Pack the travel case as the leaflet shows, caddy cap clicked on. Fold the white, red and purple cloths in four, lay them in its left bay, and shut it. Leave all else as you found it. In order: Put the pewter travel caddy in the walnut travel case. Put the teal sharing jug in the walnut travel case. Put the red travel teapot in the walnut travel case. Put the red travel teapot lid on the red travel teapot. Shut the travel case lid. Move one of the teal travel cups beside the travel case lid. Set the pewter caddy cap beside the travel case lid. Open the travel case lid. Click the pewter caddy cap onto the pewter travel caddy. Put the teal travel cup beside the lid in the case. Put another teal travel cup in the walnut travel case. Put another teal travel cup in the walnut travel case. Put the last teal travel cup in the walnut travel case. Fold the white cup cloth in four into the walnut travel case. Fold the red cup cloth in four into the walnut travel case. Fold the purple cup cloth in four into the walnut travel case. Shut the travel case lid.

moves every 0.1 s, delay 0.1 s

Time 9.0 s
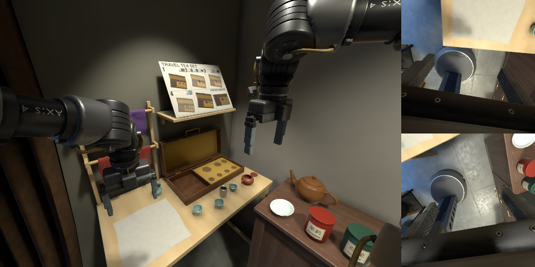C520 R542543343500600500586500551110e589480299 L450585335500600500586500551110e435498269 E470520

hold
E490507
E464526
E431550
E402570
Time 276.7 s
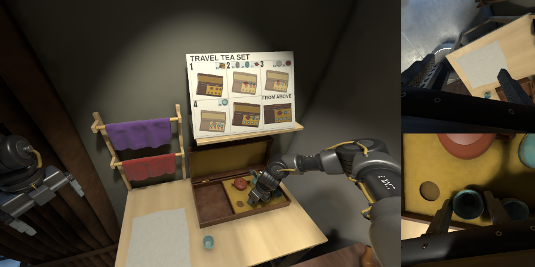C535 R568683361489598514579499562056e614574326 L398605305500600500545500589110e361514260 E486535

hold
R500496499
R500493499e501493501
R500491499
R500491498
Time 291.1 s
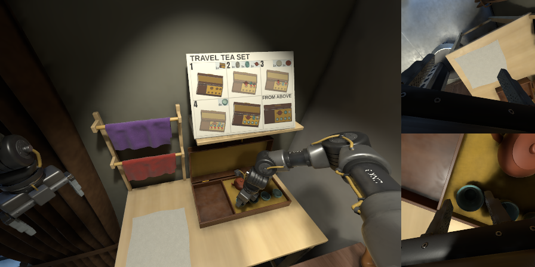C535 R550677356487598512566500575056e606572332 L398605305500600500545500589110e361514260 E486535

R495486489500497500500e502489501
R491486482500493500500
R488486478500491500500
R488487479500492500500
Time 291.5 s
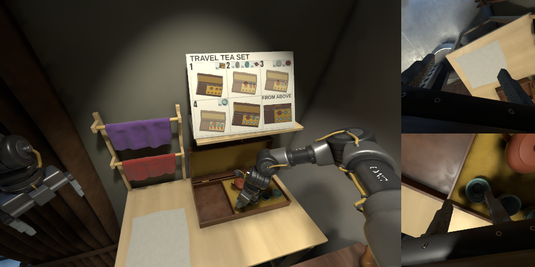C535 R548672351486598511562500579056e607568332 L398605305500600500545500589110e361514260 E486535

R492491487500495500500
hold
hold
hold
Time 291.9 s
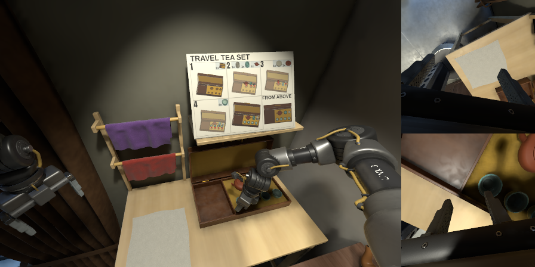C535 R546669346486598510557499582056e607567332 L398605305500600500545500589110e362514260 E486535

hold
E502502
E518516
E544538
E567557
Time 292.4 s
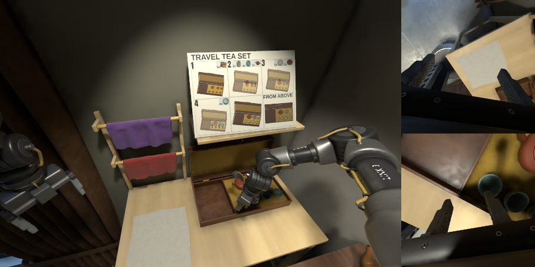C536 R547668346486598511558500581056e608566331 L399605307500600500546500589110e362514263 E487536

E572561
E553545
hold
hold
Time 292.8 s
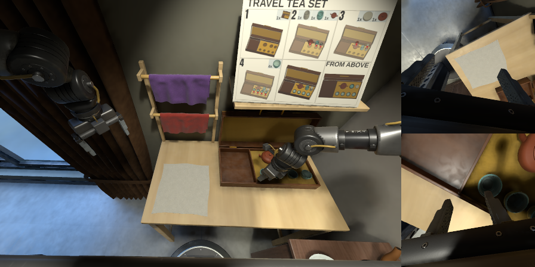C549 R577664331489598514578500563056e632562301 L424600334500600500568500573110e376509301 E502550

hold
hold
hold
hold
R499500500500500500484 L500500500500492500460
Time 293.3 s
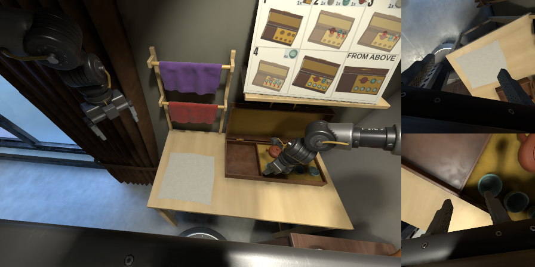C551 R581663329490598514580500560056e634561296 L428600337500600500571500570110e379509307 E505552

R498500499 L500501500500484500460
R497500499500499500500 L501502499500480500460
R496499499 L501503499500480500460
R495499498500498500500 L502504500500481500460
